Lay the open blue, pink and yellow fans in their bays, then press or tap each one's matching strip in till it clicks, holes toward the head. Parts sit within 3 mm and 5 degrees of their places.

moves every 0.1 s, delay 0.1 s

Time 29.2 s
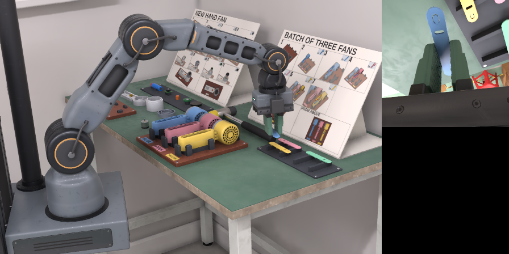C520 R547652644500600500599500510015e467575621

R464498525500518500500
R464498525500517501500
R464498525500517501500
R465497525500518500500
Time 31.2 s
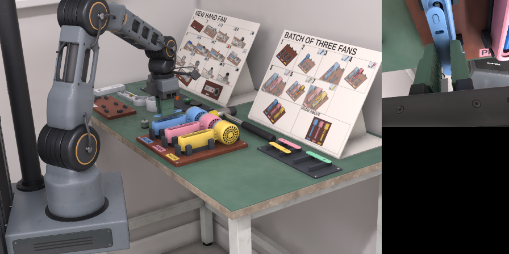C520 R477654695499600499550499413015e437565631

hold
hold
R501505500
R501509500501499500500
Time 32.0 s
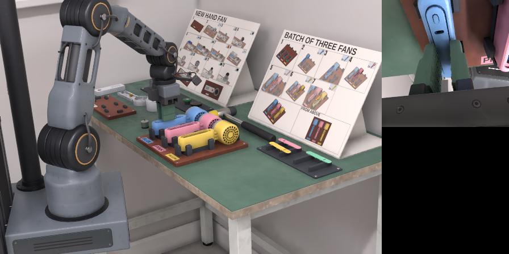C520 R478657695499600500550500414015e438566632

hold
hold
hold
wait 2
R503499501
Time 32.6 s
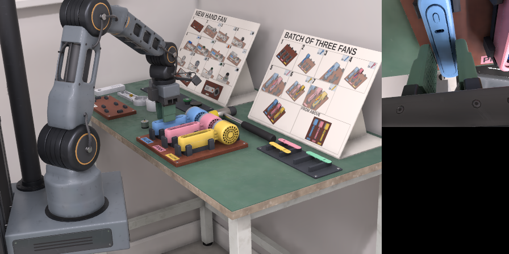C520 R478657695499600500550500414026e438566632

R504497502500500500474
R503497502
hold
hold
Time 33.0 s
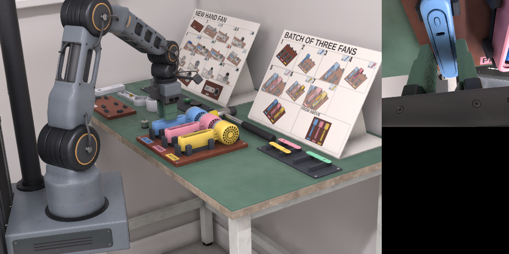C520 R479657695499600500550500414025e439566632

hold
hold
hold
hold
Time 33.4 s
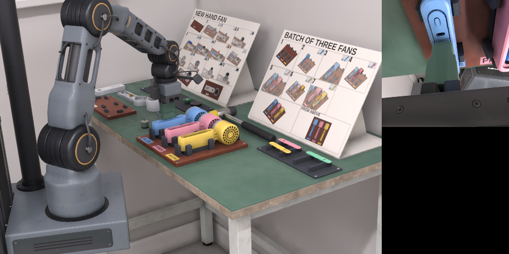C520 R479657695499600500550500414000e439566632

hold
R500503500
R500506500
R500508499
R500511499
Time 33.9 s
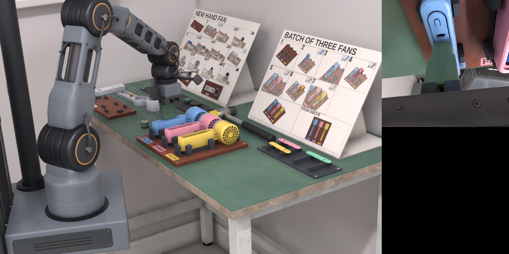C520 R479657695500600500550500414000e439566632

R500515499
R500517499
R500518499
hold
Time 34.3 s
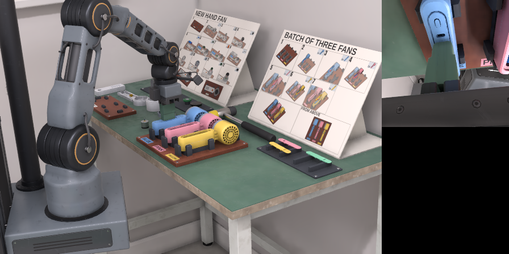C520 R479657695499600500550500414000e439566633

hold
R500508499
R502498498499500500530
R512486494500496500500
R524477489501491500500
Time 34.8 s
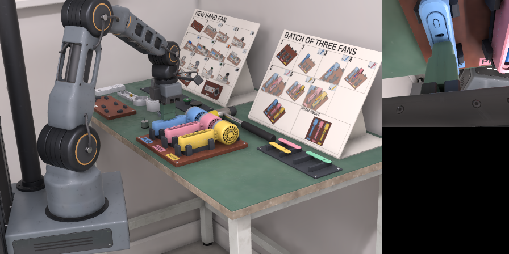C520 R481655694499600499553500415000e439566631

R532482486500487500500
R535491485500483500500
R536497485500481499500
R535498485500481499500
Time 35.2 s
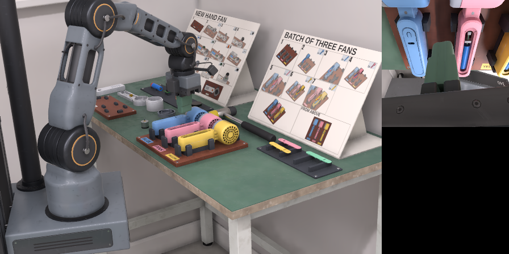C520 R496650688499600500571501430005e443566629

R534499485499481500500
R534500485499481500500
R535500485500481499500
R535500485500481499500
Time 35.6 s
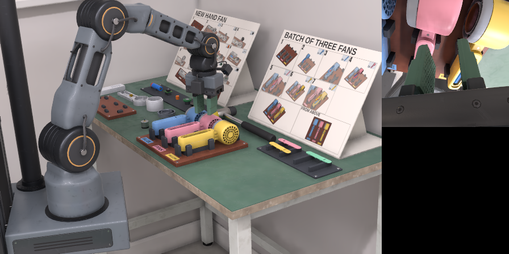C520 R511649681499600500589500454030e450569630

R535501485500481499500
R535501485500481500500
R534500485500481500500
R534500485500481499500
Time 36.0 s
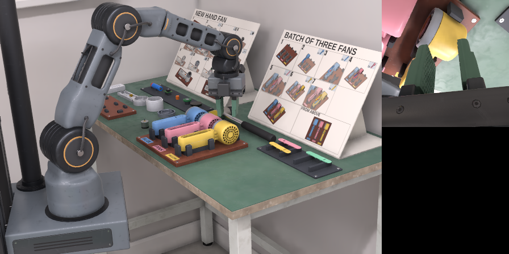C520 R524650674499600500597501478030e456571630

R535501485500482499500
R535501485500482500500
R535501485500481500500
R534502485500481499500
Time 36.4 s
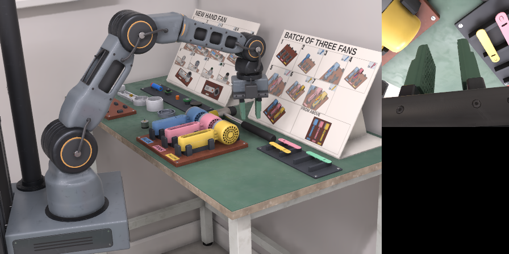C520 R542650667499600500600501510030e468578630

R534503485500481499500
R535505486500481499500
R535508485499481500500
R533513486499483500500
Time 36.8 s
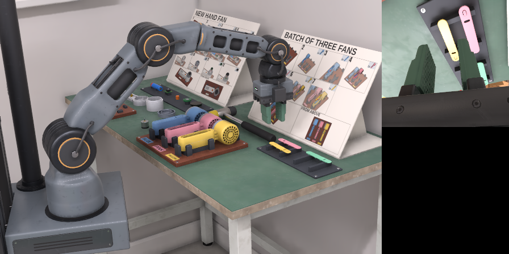C520 R555652661500600500594500535030e475585629

R526518489500488499500
R517522493500492499500
R509517497
R503510499
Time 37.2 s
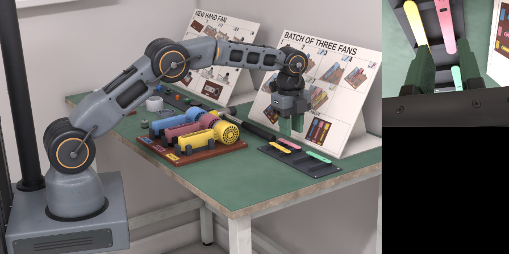C520 R565661656500600500586500551030e485596629

hold
R500501500
hold
hold
R499505503501500500497
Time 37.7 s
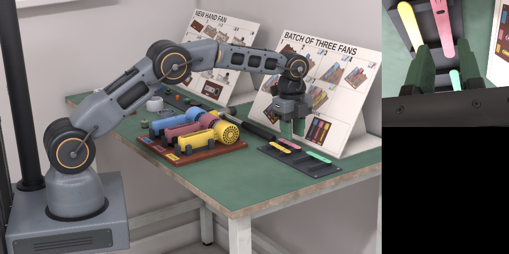C520 R565662656500600500586500550030e485596629

R498511506
R499514505
R500513502
R500510501500500500497
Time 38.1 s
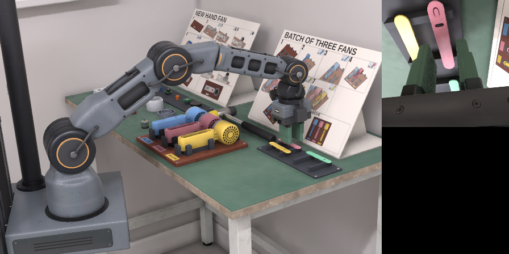C520 R565667658500600500586500550027e486598630

R500506500
R500502500500499500497
hold
hold
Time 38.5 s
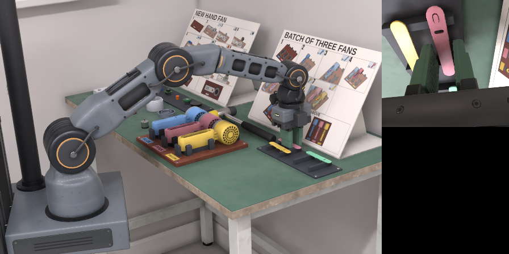C520 R565668658500600500586500551021e486598630

R500499500500500500497
hold
R500500500500501500497
hold
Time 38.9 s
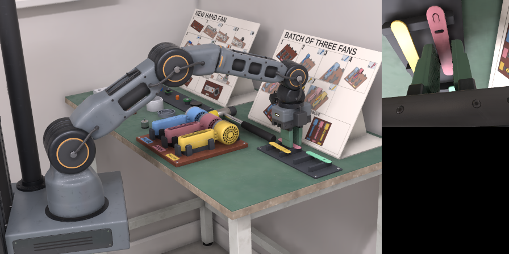C520 R565668658500600500586500550015e486598630

R500500500500500500497
hold
hold
R500500500500500500497
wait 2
R497487501500502500500
R493474501500505500500
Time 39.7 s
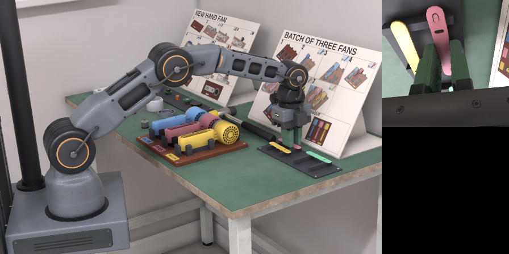C520 R564666658500600500587500549015e486597630

R485470503500510500500
R478476505500515500500
R474482506500517500500
R472487506500518500500
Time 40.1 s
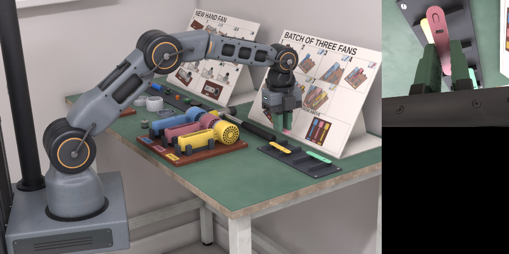C520 R556655660501600500595499531015e478587629

R471491507500518501500
R471492507500517501500
R470494507500517500500
R470496507500518500500
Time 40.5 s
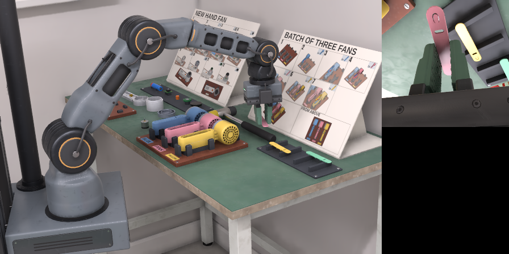C520 R543652664501600500600499504015e468578629

R470497507500518501500
R470497506500518501500
R470497507500517500500
R470497507500517500500
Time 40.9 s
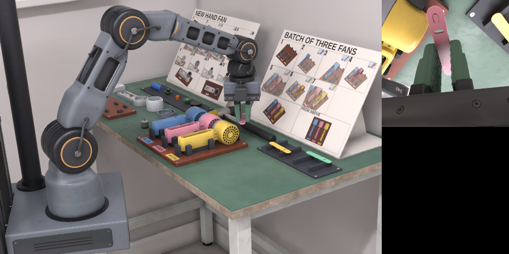C520 R530650667501600500597499477015e459572628

R470498507500518501500
R470498507501518501500
R470498507501518500500
R470497507500518500500
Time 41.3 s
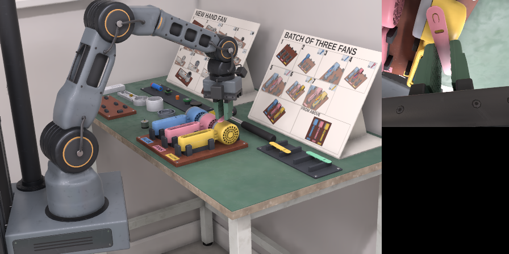C520 R516649670500600500587500451015e450568626

R470498507500517501500
R470499507500517501500
R470499507500518500500
R470499507500518500500
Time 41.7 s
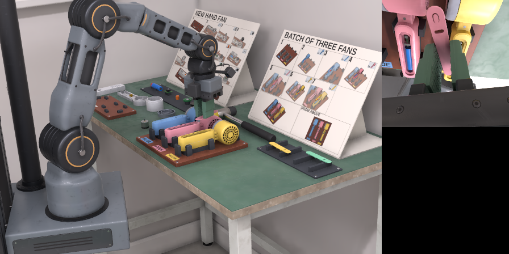C520 R503649674501600500571500429015e442565624

R469501507500517501500
R469504507500516501500
R474509506500512501500
R481513504500507500500
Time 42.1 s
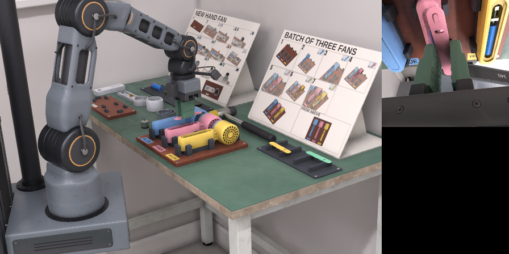C520 R490651677500600500553500415015e437563622

R490512502500503500500
R496508501
R500504500
hold
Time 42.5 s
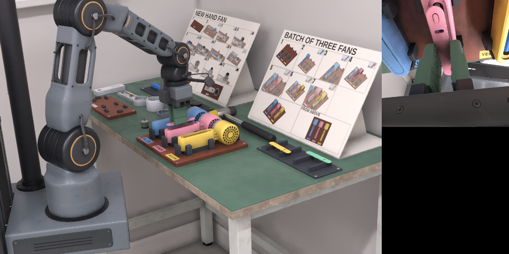C520 R487654678500600499551499414015e437563623

hold
hold
R501505500501500501500
R502509500
R502507500
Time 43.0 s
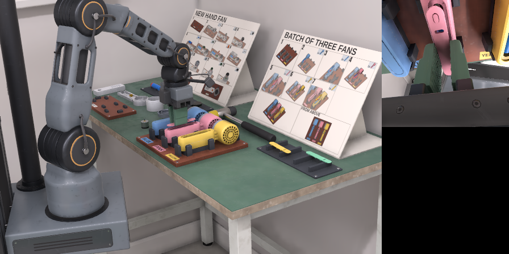C520 R488656678499600500550501414015e438564623

R501503500500500500511
R500502500
hold
hold
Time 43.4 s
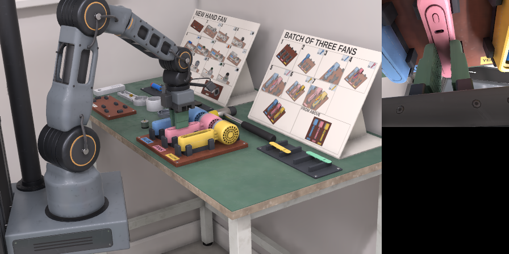C520 R488657678499600500550501414015e438564624

hold
hold
hold
hold
R502498501
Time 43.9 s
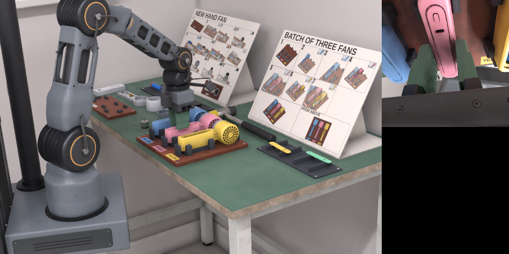C520 R488657678499600500550501414026e438564624

R504497502499500499474
hold
R501499500500500500500
hold
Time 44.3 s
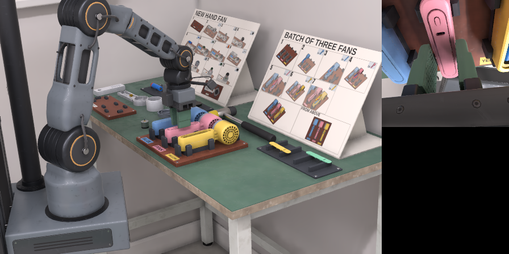C520 R489657678500600499550500414021e438564624

hold
hold
hold
hold
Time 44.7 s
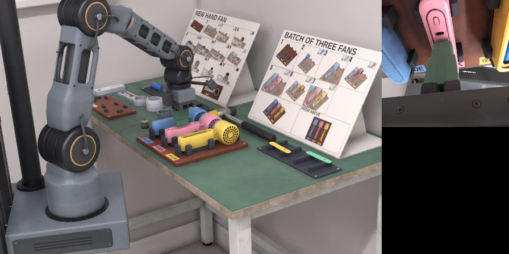C520 R489656678500600500550500414000e438564624

hold
R499503500
R499506500
R500508500
R500511500
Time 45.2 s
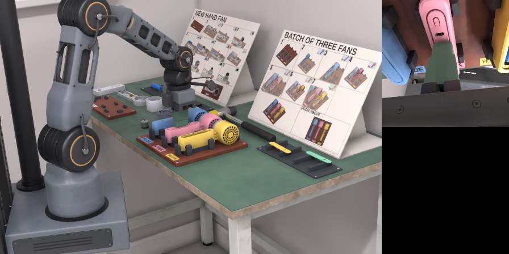C520 R489657678500600500550500414000e439564624

R500515500
R500517500
hold
hold
R500508500
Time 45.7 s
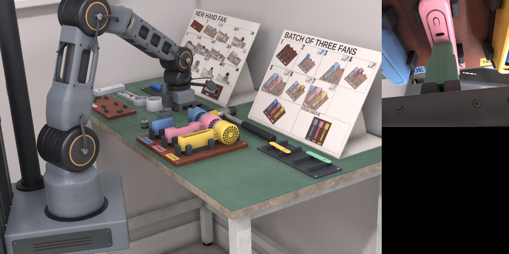C520 R489657678500600500550500414000e439564625

R502498500500501500530
R511487497500505500500
R520479493501510500500
R525483492501515500500
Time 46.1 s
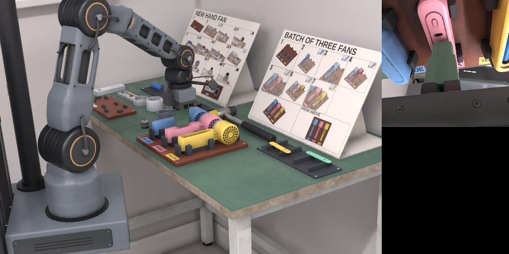C520 R492654677500600499546500411005e439564623

R526491492500518500500
R526496493500519500500
R526497492500519500500
R526499492500519499500
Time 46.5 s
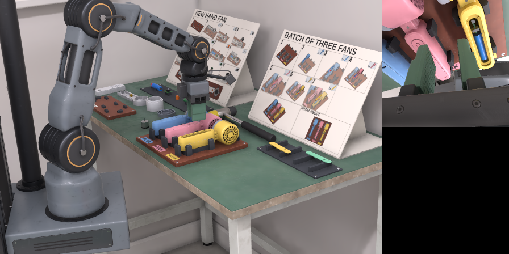C520 R503650674499600500520500402030e444565624

R526499492500519499500
R526499492500519500500
R526500492500519500500
R526501492500519500500
